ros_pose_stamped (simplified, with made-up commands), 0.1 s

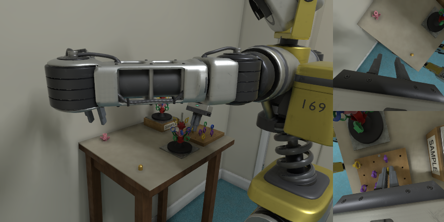R 438 -159 41, -1 34 -94, 100 6 1, 7. L 484 297 173, 16 -30 -94, -88 -48 0, 36. Base. Camera -187 648 454, 67 -67 -31, -70 -72 5
right_pose: {position: {x: 0.4376, y: -0.1593, z: 0.0405}, orientation: {x: -0.675, y: -0.716, z: -0.122, w: 0.125}}
right_gripper: {position: 0.0067}
left_pose: {position: {x: 0.4840, y: 0.2972, z: 0.1730}, orientation: {x: 0.846, y: -0.504, z: 0.150, w: 0.089}}
left_gripper: {position: 0.0362}
base: {forward: 0.0000, left: 0.0000, turn_left: 0.000}

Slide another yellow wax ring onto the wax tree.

right_pose: {position: {x: 0.4376, y: -0.1592, z: 0.0605}, orientation: {x: -0.676, y: -0.716, z: -0.122, w: 0.125}}
right_gripper: {position: 0.0071}
